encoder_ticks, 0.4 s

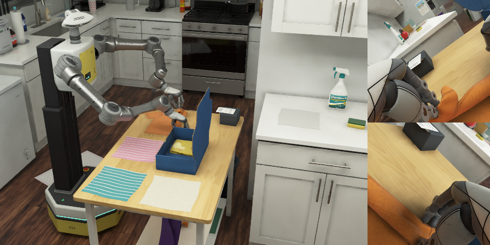R joints 52 33 -68 89 29 -60 60, 718 -74 17, 0 0 -100, 97 25 0, 26, tips 15 29 134, 25 70 136, 7 73 135, -11 71 132. L joints 71 51 -82 106 -156 64 -90, 667 129 85, 27 -2 -96, -96 4 -27, 0, tips 17 -42 134, 26 -54 136, 6 -53 135, -11 -51 132. Torso joints 740. Base. Camera 1223 -2333 1245, -19 87 -45, 98 21 0
2645,2425,1274,3064,2382,1363,2731,26,15,29,134,25,70,136,7,73,135,-11,71,132,2856,2623,1110,3259,269,2778,1022,0,17,-42,134,26,-54,136,6,-53,135,-11,-51,132,740,0,0,2048

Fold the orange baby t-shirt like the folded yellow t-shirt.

2634,2433,1275,3086,2371,1354,2739,13,16,34,134,25,60,135,7,65,135,-11,61,132,2856,2623,1110,3259,269,2778,1022,0,22,-80,114,18,-31,124,6,-42,129,-11,-51,132,740,0,0,2048
